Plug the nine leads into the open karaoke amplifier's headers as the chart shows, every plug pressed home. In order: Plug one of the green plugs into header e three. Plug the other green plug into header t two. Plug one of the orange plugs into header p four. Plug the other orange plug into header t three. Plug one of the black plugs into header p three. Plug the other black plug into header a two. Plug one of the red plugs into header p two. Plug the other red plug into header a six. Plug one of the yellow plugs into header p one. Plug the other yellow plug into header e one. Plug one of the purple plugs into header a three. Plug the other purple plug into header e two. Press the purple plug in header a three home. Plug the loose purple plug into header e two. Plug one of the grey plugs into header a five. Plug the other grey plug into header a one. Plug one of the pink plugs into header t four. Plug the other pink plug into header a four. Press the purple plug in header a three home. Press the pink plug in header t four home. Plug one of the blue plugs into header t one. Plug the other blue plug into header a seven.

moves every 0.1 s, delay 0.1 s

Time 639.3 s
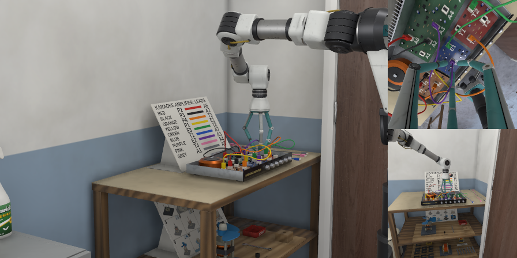C509 R569609815500600500588500452029t500480700i518511699m482510699e539494741

hold
hold
hold
hold
R502498499
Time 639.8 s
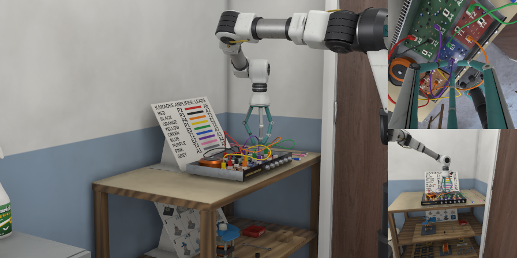C509 R569605815500600500588500452029t500480700i518511699m482510699e538493739

R502497499t500498500i502501500m498501500
R503491498
R504483497i501500500
R506471495
R508461494500497500500
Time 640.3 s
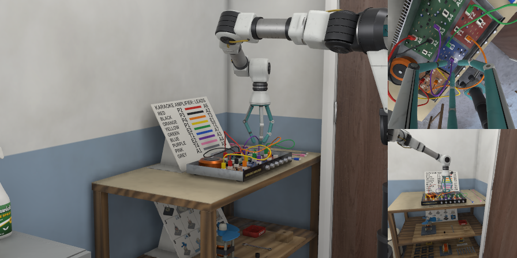C509 R569603815500600500588500452033t500478700i520511699m480511700e537493738

R514454492500486500500
R522452489500473500500e497489493
R529457486499462500500e499492497
R534464485499456500500e500493499
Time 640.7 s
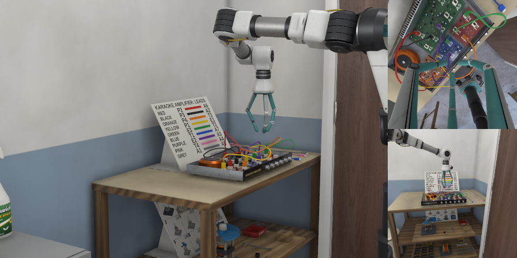C509 R573590813501600501593500463032t500478700i519511699m480511700e535490734

R537474485499453500500
R538482486500453500500
R536488487499457500500
R532492488499463500500
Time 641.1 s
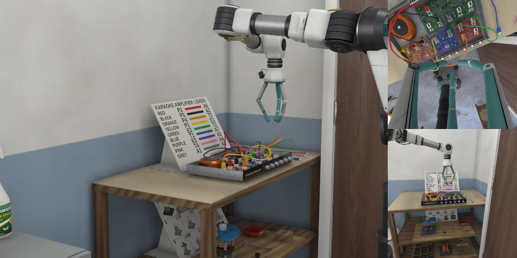C509 R584581808500600501599500512032t500478700i519511699m480511700e535488734

R525494491500471500500
R518496493500479500500
R511497495500487500500
hold
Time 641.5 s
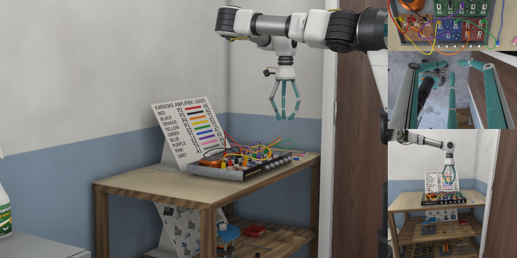C509 R592579805500600501588500547032t500478700i519511699m480511700e537489736

hold
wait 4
R501499500
hold
hold
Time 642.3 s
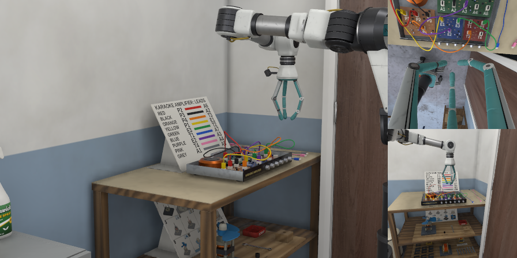C509 R594578804500600500586500552032t500478700i519511699m480511700e537489737

R502499499
hold
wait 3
B496495499
B489486496
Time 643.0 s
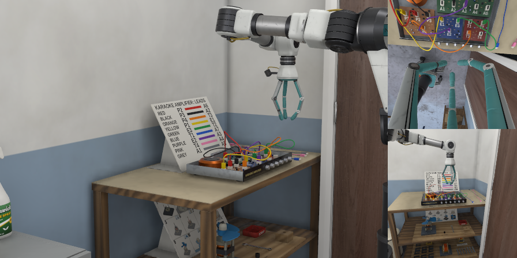C509 R594579804500600500586500552032t500478700i519511699m480511700e537489737

B481475494
B474466491
B468458489
B463452487
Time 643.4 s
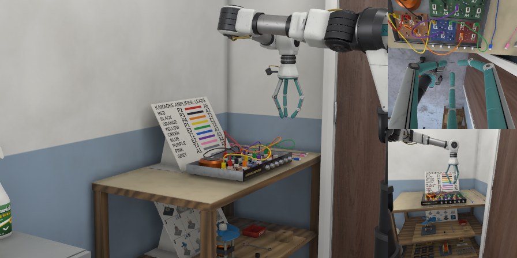C509 R596578815500600501587500550032t500478700i519511699m480511700e537489750

B459449487
B458448486
B458448486
B461451486
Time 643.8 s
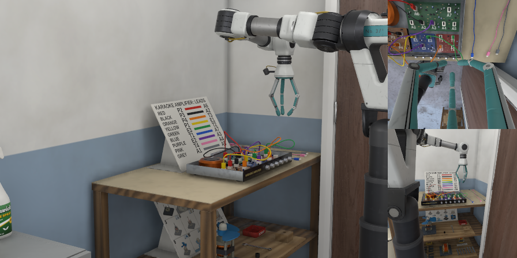C509 R597579845500600500588500547032t500478700i519511699m480511700e537489781

B464455488
B470462490
B476470492
B484479494
